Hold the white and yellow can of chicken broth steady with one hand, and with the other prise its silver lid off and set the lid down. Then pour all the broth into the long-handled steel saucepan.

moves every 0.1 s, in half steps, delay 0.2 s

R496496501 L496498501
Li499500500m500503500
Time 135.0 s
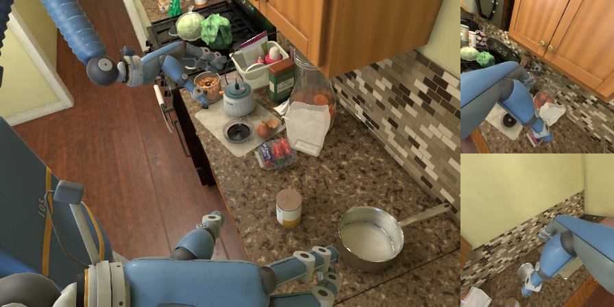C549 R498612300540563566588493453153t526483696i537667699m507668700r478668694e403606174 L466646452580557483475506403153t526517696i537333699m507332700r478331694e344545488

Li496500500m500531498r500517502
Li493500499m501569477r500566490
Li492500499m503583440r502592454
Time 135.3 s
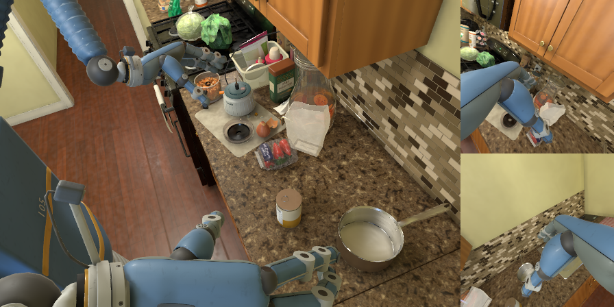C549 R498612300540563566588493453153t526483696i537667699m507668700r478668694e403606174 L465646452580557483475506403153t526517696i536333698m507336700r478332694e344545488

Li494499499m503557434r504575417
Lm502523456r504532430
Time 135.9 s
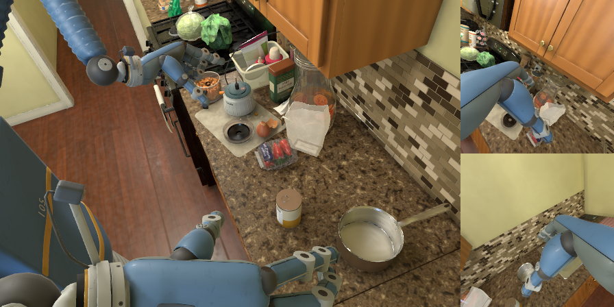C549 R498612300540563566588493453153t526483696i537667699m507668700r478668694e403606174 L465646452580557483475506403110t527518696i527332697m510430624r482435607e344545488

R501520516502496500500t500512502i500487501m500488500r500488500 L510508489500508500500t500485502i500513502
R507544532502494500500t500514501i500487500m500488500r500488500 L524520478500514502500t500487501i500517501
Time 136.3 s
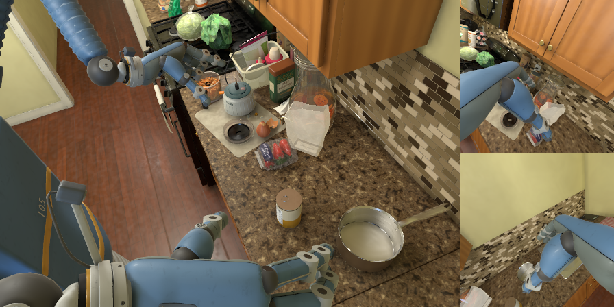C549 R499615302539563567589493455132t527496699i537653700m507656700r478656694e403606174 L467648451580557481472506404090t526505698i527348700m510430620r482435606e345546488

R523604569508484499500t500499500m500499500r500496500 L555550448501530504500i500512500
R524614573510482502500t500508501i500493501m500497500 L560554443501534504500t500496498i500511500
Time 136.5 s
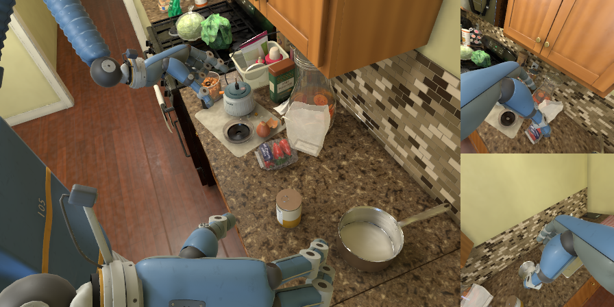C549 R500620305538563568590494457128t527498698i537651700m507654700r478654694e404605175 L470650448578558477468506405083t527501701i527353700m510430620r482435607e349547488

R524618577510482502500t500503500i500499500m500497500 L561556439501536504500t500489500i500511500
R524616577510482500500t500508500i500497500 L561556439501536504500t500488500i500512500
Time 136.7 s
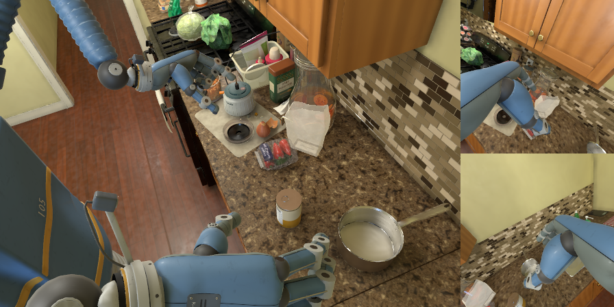C549 R502628311535561571592494460127t527498698i537650700m507652700r478651694e407604176 L475655443575559471460506408080t527502698i527362700m510430620r482435607e353550488

R521616579508484499500t500498500i500502500m500499500 L561558439501536504500t500488500i500511500
R522618577508484499500t500497500i500502500 L561558441499536504500t500489500i500511500
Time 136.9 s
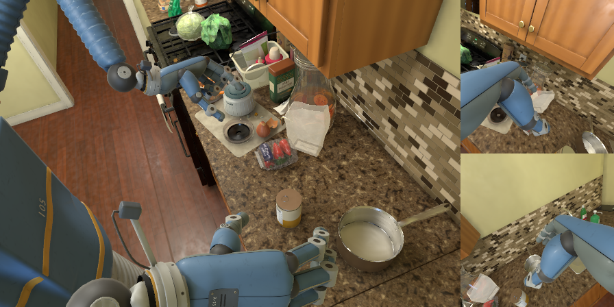C549 R505640319529559575594496467119t527503698i537647700m507650700r478651694e411602178 L481661437570561463449506414065t527492698i527371700m510430620r482435607e357554488

R521618579508484501500 L561558439499536504500t500489500i500505500
R522620577508482501500 L561558441502536502500t500489500i500504500
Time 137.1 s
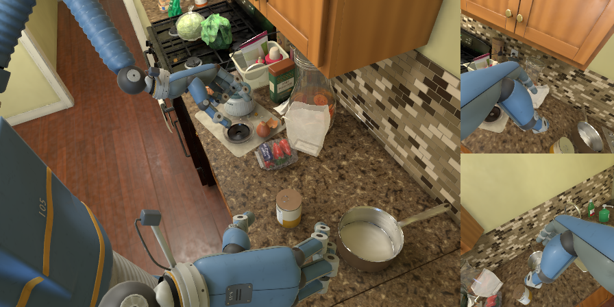C549 R507649325526557578596496471121t527502699i537648700m507650700r478651694e416599182 L486666431565562456441505420055t527485698i527377700m510430620r482435607e361557488

R522618577508482501500 L559558441502534502500t500489500
R520616576508482501500e594516581 L559560441502534502500t500498500i500505499
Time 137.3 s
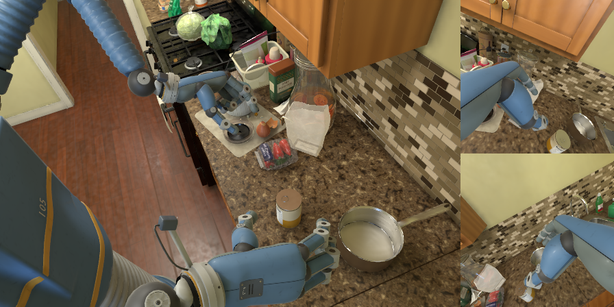C549 R509656330523556580597497475122t527501698i537649700m507650700r478651694e423598187 L490670427561563451435504424049t527479698i527379700m510430620r482435607e366562488

R520616576508484501500e597514589 L559560439501534504500t501486498i502519497m501500496r500500497
R519618578510484502500e599516600 L557562439501536504500t500499500i500501500m501500500r499500500
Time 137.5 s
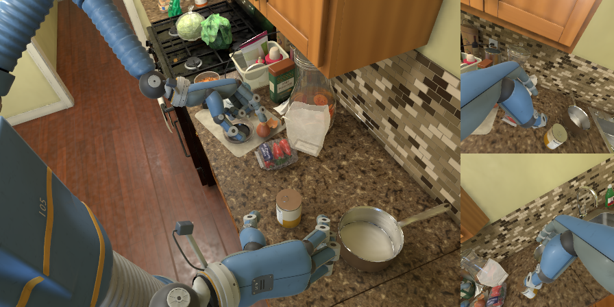C549 R512668338517554583598498482122t527501698i537649700m507650700r478651694e429599192 L496676421554564445426504433041t527473698i527381700m510430620r482435607e370566487

R519620578510484502500e598526608 L557564440501536504500t500486498i500508499m500500498r500500498
R519622578508482501500e593538611 L554566442501538504500t499503501i498490501m500500502r500500502
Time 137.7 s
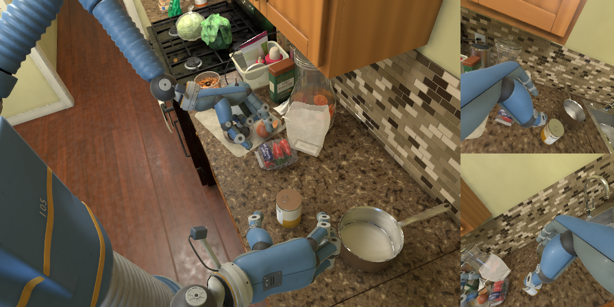C549 R513678344512551585599499487122t527501698i537649700m507650700r478651694e436601199 L501681415546565440419503441030t527466697i528391699m511430617r481435605e375571486

R517620578508480501500e585550610 L550568441502536502500i499493501
R514610571508482501500e576554606 L541562448500534502500m500500502
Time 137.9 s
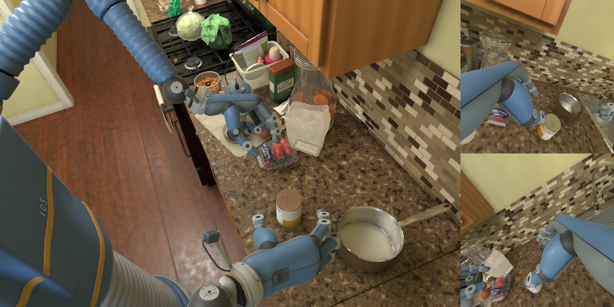C549 R515688351507549587600499492122t527501698i537649700m507650700r478651694e443603207 L505687410538566435413502450027t527463697i527389699m511430618r482435605e379578486

R508596562508484501500e560560589 L529554458500528500500
R504574547506488501500e542560564 L519542471500520500500
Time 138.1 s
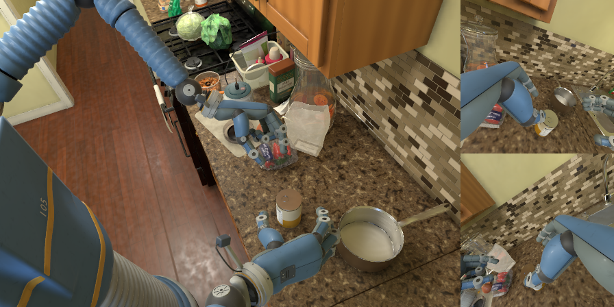C549 R517697357501547588600500499122t527501698i537649700m507650700r478651694e449608214 L509693405530567432408500460037t526469698i527382700m511430619r481435607e383586485

R500550535504492499500e527556545 L509528483500514500500e519556497
R499532520e517542529 L502516490e514550498
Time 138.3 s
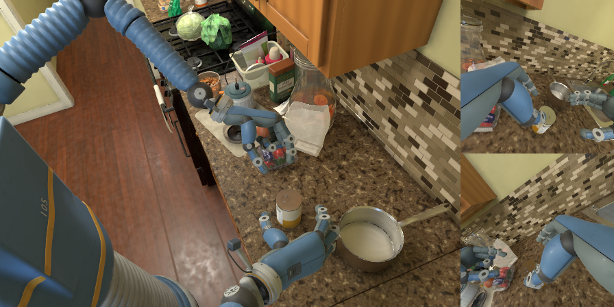C549 R517703361498545589600500503122t527501698i537649700m507650700r478651694e453613219 L511696402525567430406500466037t526469698i527382700m511430619r481435607e385592486

L499508496e511538498
R497504506500502500500 L498502498500500498500e509528497
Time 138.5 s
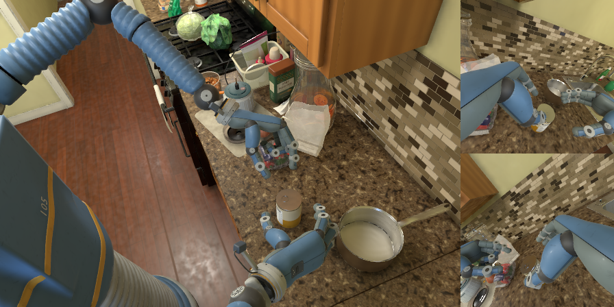C549 R517707363495544590600500506122t527501698i537649700m507650700r478651694e454617221 L512699401522567429405499470037t526469698i527381700m511430619r481435607e386595486

R497496504 Le509520495
hold
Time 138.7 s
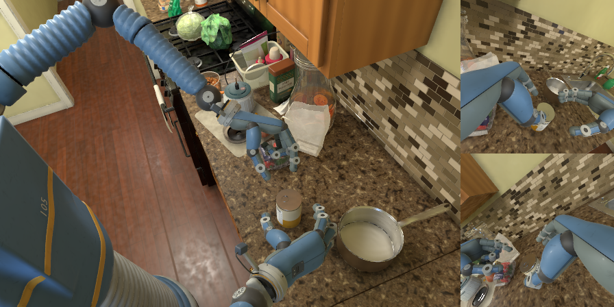C549 R517709364495543590600500506122t527501698i537649700m507650700r478651694e454618221 L512700400521567429404499471037t526469698i527381700m511430619r481435607e386597486

hold
L496496501
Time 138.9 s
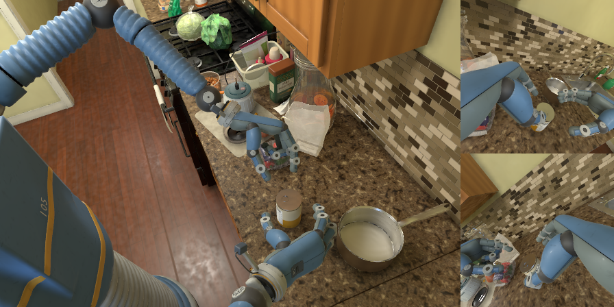C549 R517709364495543590600500505122t527501698i537649700m507650700r478651694e454618222 L512700400522567429404500471037t526469698i527381700m511430619r481435607e386597486

R496496501
hold
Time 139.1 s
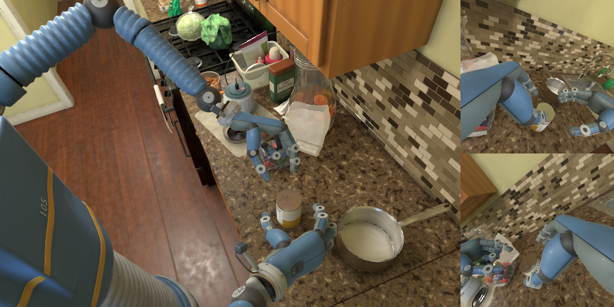C549 R517709364495544590600500505122t527501698i537649700m507650700r478651694e454617222 L512700400522567429404500471037t526469698i527381700m511430619r481435607e386597486

R494494501
R493492503
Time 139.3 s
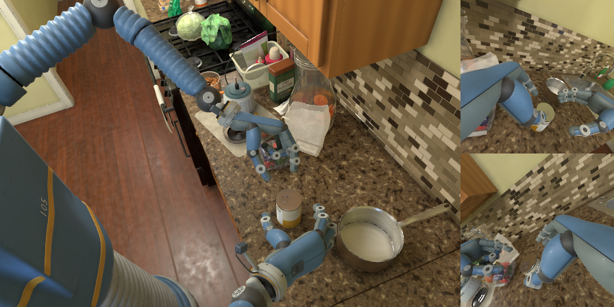C549 R517709364495544590600500505122t527501698i537649700m507650700r478651694e454617222 L512700400522567429404500470037t526469698i527381700m511430619r481435607e386597486

R493492503
hold
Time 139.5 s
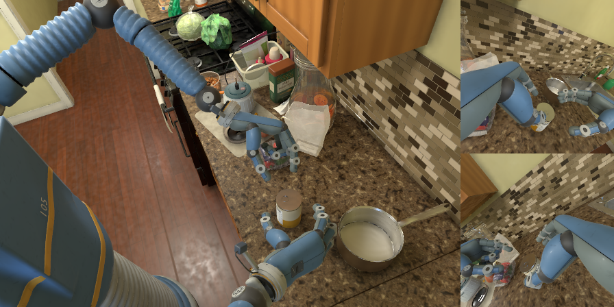C549 R517708364495544590600500505122t527501698i537649700m507650700r478651694e454617222 L512700400522567429404500470037t526469698i527381700m511430619r481435607e386597486

hold
R496496501
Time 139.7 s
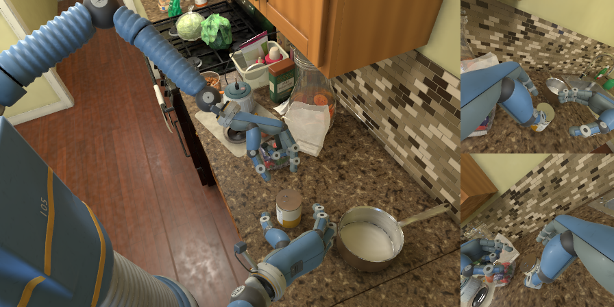C549 R517708364495544590600500505122t527501698i537649700m507650700r478651694e454617222 L512700400522567429404500470037t526469698i527381700m511430619r481435607e386597486

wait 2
R497504508t500503500i500496500m500495500r500495500 L498498498
R497516518502500500500 L499500496
R496536534506500499500i500496500m500495500r500495500 L501504492502500500500
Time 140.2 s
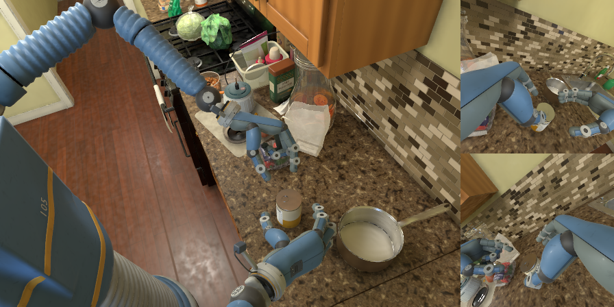C549 R517708364495544590600500505121t527501698i537648700m507648700r478649694e454617222 L512700400522567429404500470037t526469698i527381700m511430619r481435607e386597486

R496554546510500500500t500503500i500496500m500495500r500495500 L502508488504500501500
R495566554512500500500i500496500m500495500r500495500 L503512484506500501500
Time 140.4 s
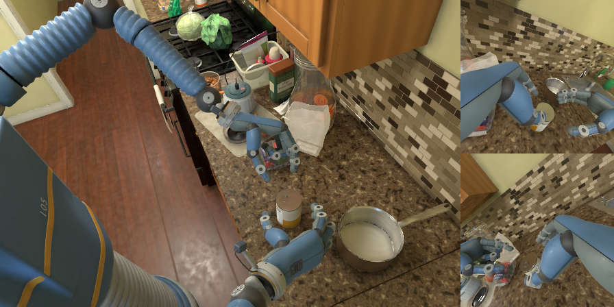C549 R517712367495542591600500506114t527504698i537645700m507644700r478645694e455619224 L512700400522567429404500470037t526469698i527381700m511430619r481435607e387597486

R494572558512500500500t499503500i500496500m500495500r500495500 L504514478506500501500
R494572558512502500500t499503500i500496500m500495500r500495500 L504516478506500501500
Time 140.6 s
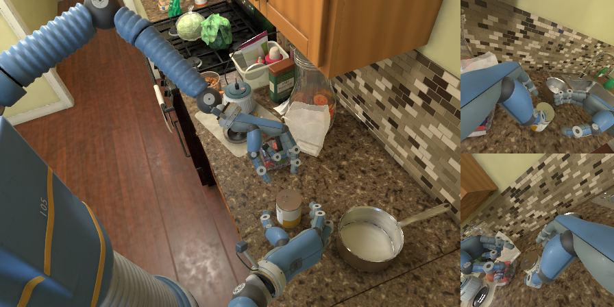C549 R517717372494539592600500506109t527506698i537642700m507641700r478641694e456626227 L513702398521569430404500470037t526469698i527381700m511430619r481435607e388597484

R492568558512502500500i500496500m500495500r500495500 L504516476508500503500
R492554547510504500500t500503500i500496500m500495500r500495500 L504518476508500503500
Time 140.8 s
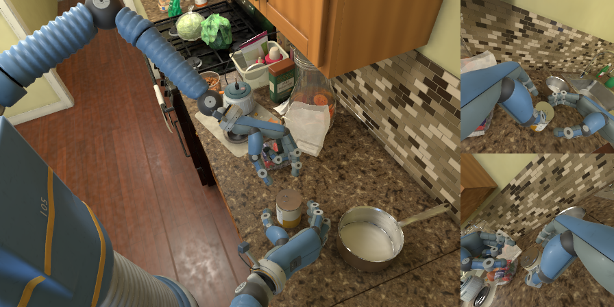C549 R517723376494536593600500507105t526507698i537639700m507637700r478638694e458633232 L513703396521570431404500471037t526469698i527381700m511430619r481435607e390596481

R494540536i500496500m500495500r500495500 L506516477508500501500
R496526524504504501500t500503500i500496500m500495500r500495500 L504518476508500501500
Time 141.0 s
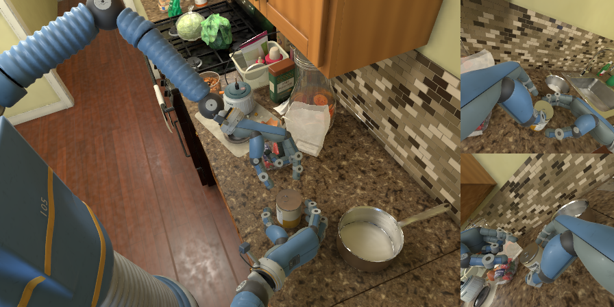C549 R516728380494533594600500507100t526509698i537637700m507634700r478635694e458639237 L514705394520571433404499471037t526469698i527381700m511430619r481435607e392594478

R495516515t500503500i500496500m500495500r500495500 L504516476508500501500
R496510512t500503500i500495500m500495500r500495500 L504516476508500501500
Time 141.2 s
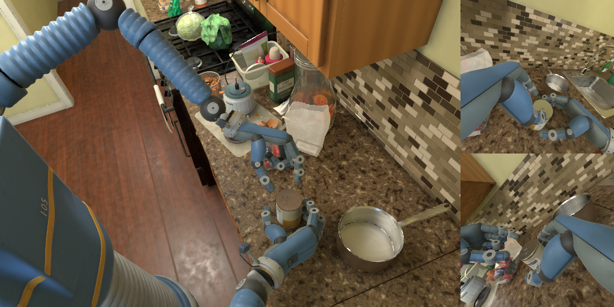C549 R516729382494532595600500506097t526510698i537635700m507632700r478632694e459642240 L514707393520572434404500471037t526469698i527381700m511430619r481435607e394594475

R496506510500500500500t500503500i500495500m500495500r500495500 L506516477508500501500
Rt500504500i500495500m499500500r500495500 L506516479508500501500
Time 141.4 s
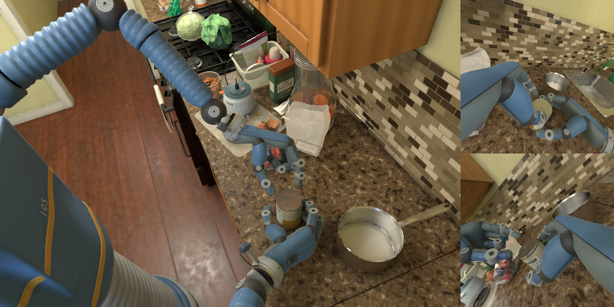C549 R516731383495531595600500505091t526512698i537631700m507629700r478628694e459643241 L515709391520574436404500471037t526469698i527381700m511430619r481435607e397593472

Rt500504500i500495500m500501500r500495500 L503512482
Rt500504500i500495500r500495500 L500508486
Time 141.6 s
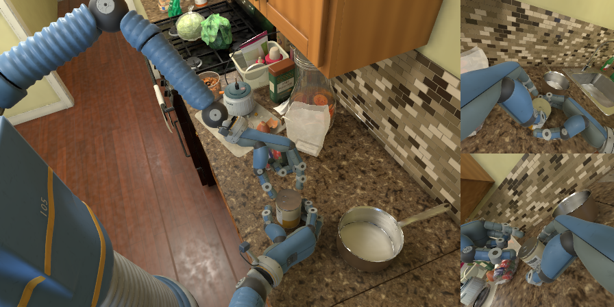C549 R516731383495531595600500506088t526514698i537628700m507627700r478626694e459643242 L516710389519575437404500471037t526469698i527381700m511430619r481435607e399592468

Rt500504500i500495500m500501500r500501500 L497506491504498501500
Rt500505500i500495500r500502500
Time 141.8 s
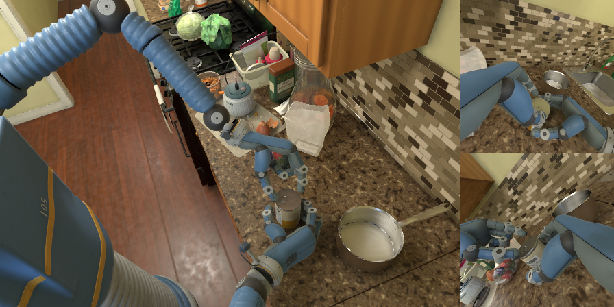C549 R516731383495531595600500506085t526516698i537625700m507629700r478624694e459644242 L516711388519576438404500471037t526469698i527381700m511430619r481435607e400592466

Rt500505500i500499500 L496500497502500500500
Rt500505500i500501500
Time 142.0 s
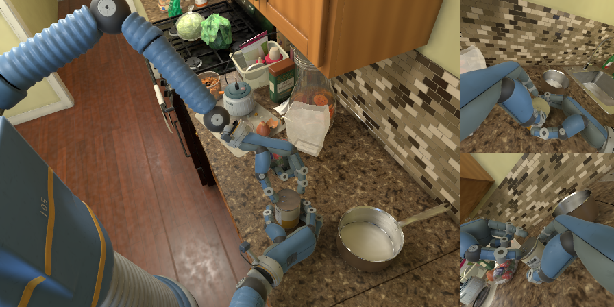C549 R516731384495531595600500506081t526519698i537623700m507629700r478625694e459643242 L516712387519576438404500470037t526469698i527381700m511430619r481435607e401591464

Rt500501500
Rt501513499i500491499m500496499r500498500
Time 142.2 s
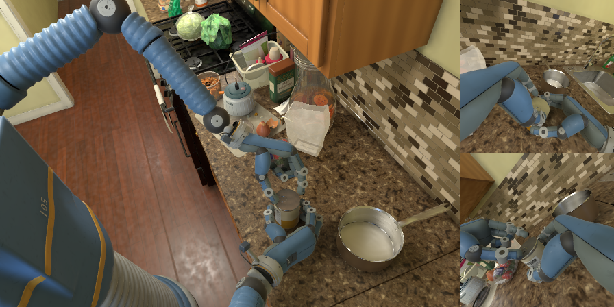C549 R516731383495531595600500506079t526522698i537624700m507629700r478625694e459643242 L516712387519577438404500471037t526469698i527381700m511430619r481435607e401591464

Rt502527496i500483497m500492498r500496499
Rt503538493i500477496m500489498r500495499
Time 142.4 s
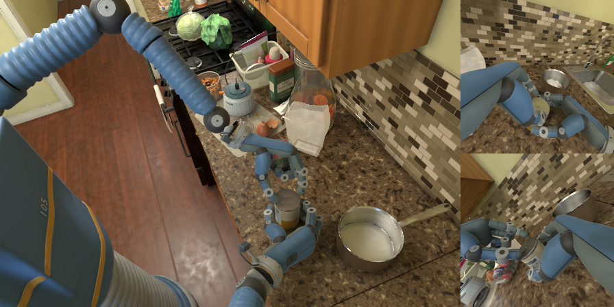C549 R516731384495531595600500506077t526523698i537623700m507628699r478625694e459643242 L516712387519576438404500471037t526469698i527381700m511430619r481435607e401591464

Rr500495499
R498494500t503538492i500474495m500490499 L494494501
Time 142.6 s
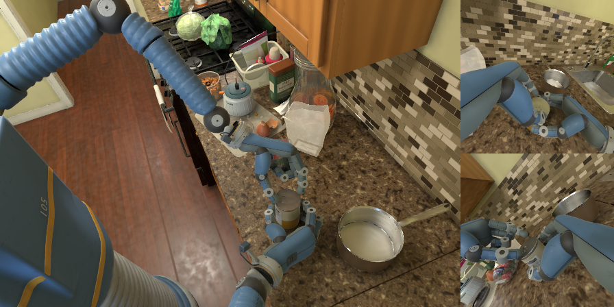C549 R516731383495531595600500506072t527525698i537622700m507624699r478623693e459643242 L516712387519576438404500471037t526469698i527381700m511430619r481435607e401591464

L494492501
hold
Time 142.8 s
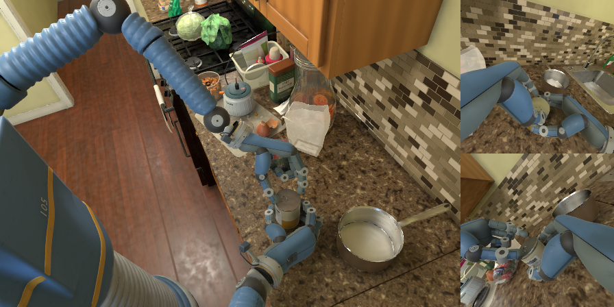C549 R516731383495531595600500506071t527525698i537622700m507624699r478622693e459643242 L516712387519576438404500471037t526469698i527381700m511430619r481435607e401591464

R498494502i499474495r500496500
hold
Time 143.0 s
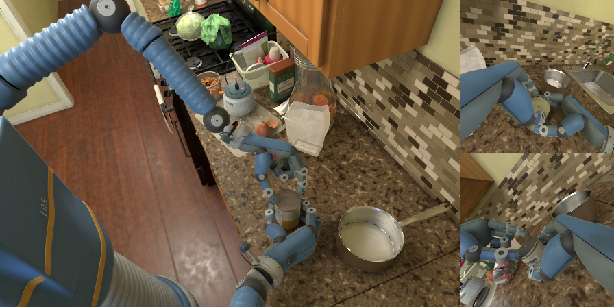C549 R516731383495531595600500506071t527526698i537622700m507624699r478622693e459643242 L516712387519576438404500471037t526469698i527381700m511430619r481435607e401590464

hold
L496498501
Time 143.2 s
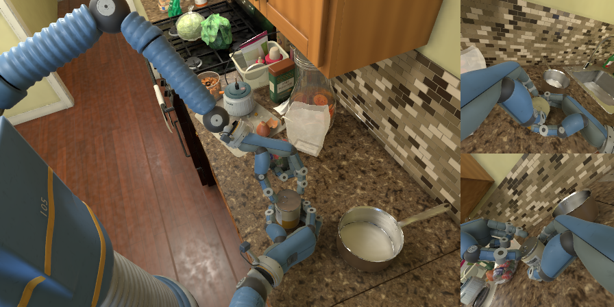C549 R516731383495531595600500506071t527525698i537622700m507624699r478622693e459643242 L516712387519577438404500471037t526469698i527381700m511430619r481435607e401590464

L496502499
L496506499
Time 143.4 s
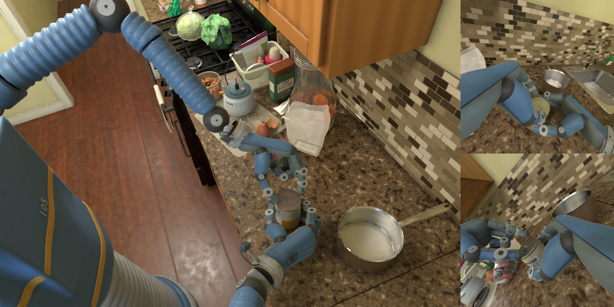C549 R516731383495531595600500506071t527525698i537622700m507624699r478622693e459643242 L516712387519577438404500471037t526469698i527381700m511430619r481435607e401590464

L496510499
L496510499
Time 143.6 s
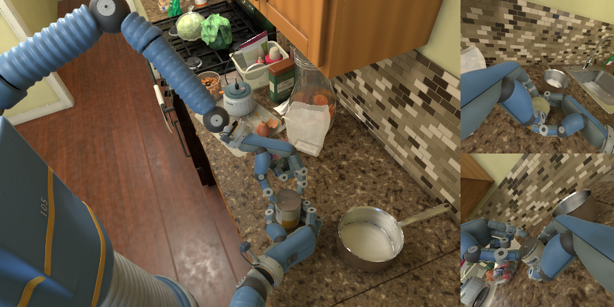C549 R516731383495531595600500506071t527525698i537622700m507624699r478622693e459643242 L516712387519577438404500471037t526469698i527381700m511430619r481435607e401591464

L496512499
L496512501
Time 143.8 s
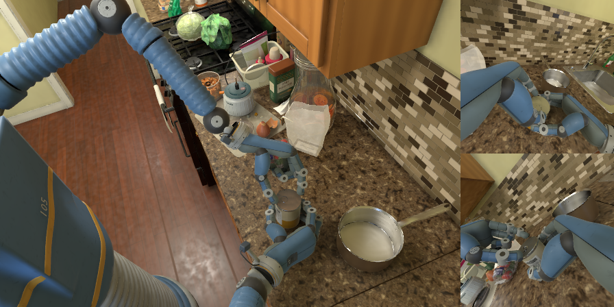C549 R516731383495531595600500506071t527525698i537622700m507624699r478622693e459643242 L516713387519577438404500471037t526469698i527381700m511430619r481435607e401592464

L496514501
L496494499
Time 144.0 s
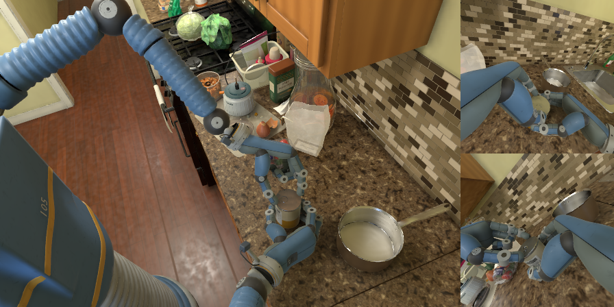C549 R516731383495531595600500506071t527526698i537622700m507624699r478622693e459643242 L516714387519576438404500471037t527469698i527382700m511430619r481435607e401593464

Li499499500
L496492497
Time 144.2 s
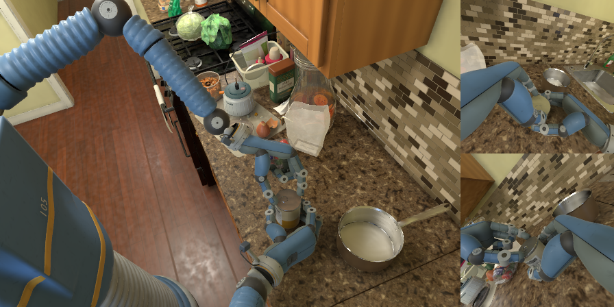C549 R516731384495531595600500506071t526525698i537622700m507624699r478622693e459643242 L516714387519576438404500471038t527470698i527381700m511430619r481435607e401593465

hold
hold
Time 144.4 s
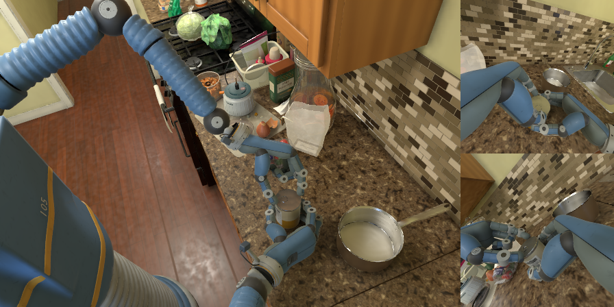C549 R516731383495531595600500506071t527525698i537622700m507624699r478622693e459643242 L516714387519576438404500471038t526470698i526381700m511430619r481435607e401592464

Rt502538492m501491498r500495499 Li499500499
L496498501t499499499
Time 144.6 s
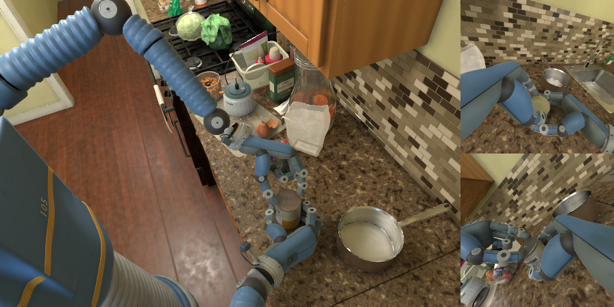C549 R516731383495531595600500506071t527525698i537622700m507624699r478622693e459643242 L516714387519577438404500471038t526469698i526381700m511430619r481435607e401592464

L498502502
L498504502
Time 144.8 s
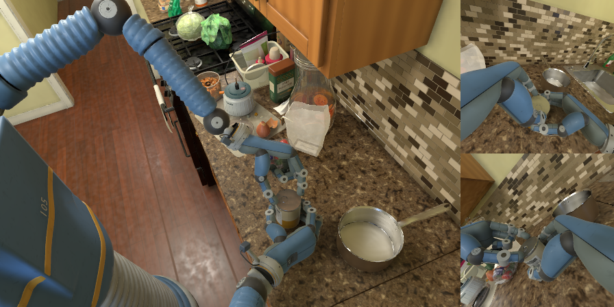C549 R516731383495531595600500506071t527525698i537622700m507624699r478622693e459643242 L516714387519576438404500471038t526469698i526381699m511430619r481435607e401592464

Li500501500
Li500500501
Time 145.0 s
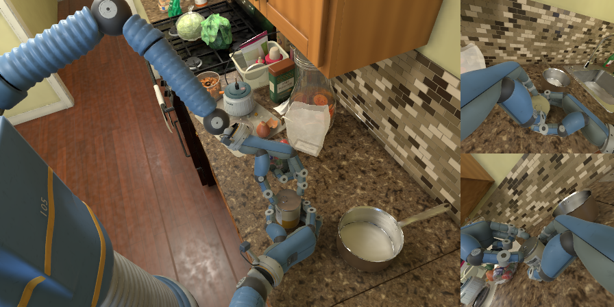C549 R516731383495531595600500506071t527525698i537622700m507624699r478622693e459643242 L516714387519576438404500471038t526469697i526381699m511430619r481435607e401593464

Lt499499501i500500501
hold
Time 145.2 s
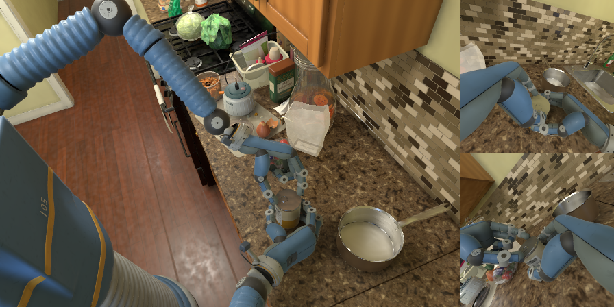C549 R516731384495531595600500506071t527525698i537622700m507624699r478622693e459643242 L516714387519576438404500471038t527470697i527381700m511430619r481435607e401593464

Li500501500
Lt500492500
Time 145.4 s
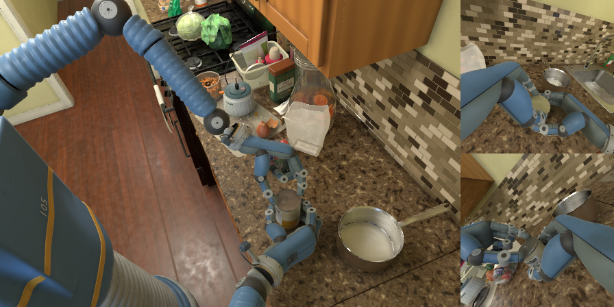C549 R516731384495531595600500506071t526525698i537622700m507624699r478622693e459643242 L516714387519576438404500471038t527469698i527381700m511430619r481435607e401593464

Lt500491500
hold
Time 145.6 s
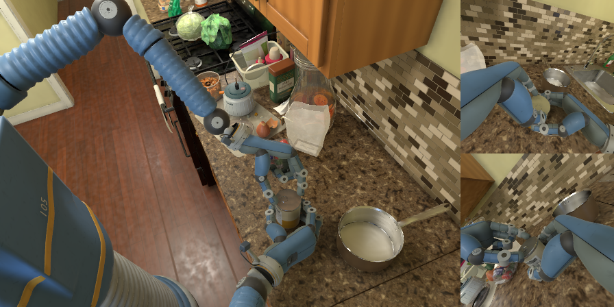C549 R516731384495531595600500506071t526525698i537622700m507624699r478622693e459643242 L516714387519576438404500471037t527469698i527381700m511430619r481435607e401593464

Lt499491500i500501500
Lt499491499
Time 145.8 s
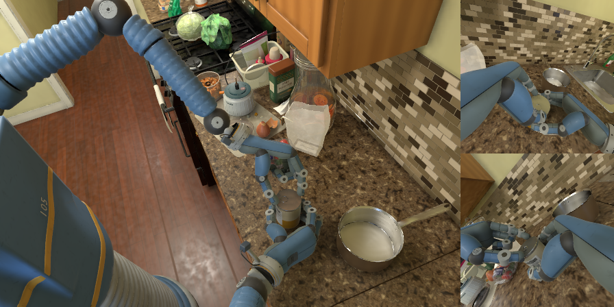C549 R517731383495531595600500506071t526526698i537622700m507624699r478622693e459643242 L516714387519576438404500471034t528465699i527380700m511430619r481435607e401593464

Lt498492499
L496502499t498493499
